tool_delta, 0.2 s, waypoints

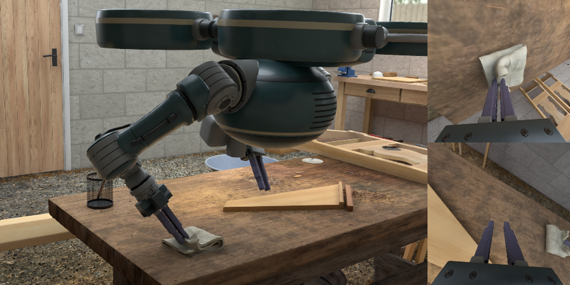R 164 434 1473, 30 81 -51, -56 -28 -78, 22. L -60 497 1216, 61 79 0, 65 -49 58, 5. Camera 1253, 1 20 98, 100 -4 0

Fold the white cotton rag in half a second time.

R500500500500500500500 L500500499499500500520
